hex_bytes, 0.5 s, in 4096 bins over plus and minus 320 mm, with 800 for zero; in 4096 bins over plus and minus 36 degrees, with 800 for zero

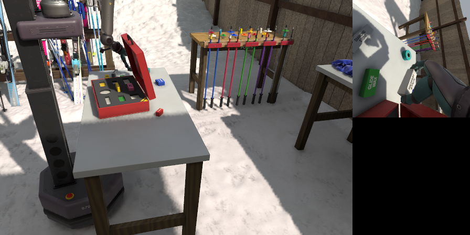R -270 592 1588, 47 86 -19, 38 0 93, 78, tips 15 1 125, 23 94 126, 6 94 125, -10 42 56, -22 42 51. Base. Camera 1471, 1 52 85, 100 -3 0

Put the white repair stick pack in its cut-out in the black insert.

8485DC7785BC7FD41256E800800800800800800800800800800800800800800800800800800
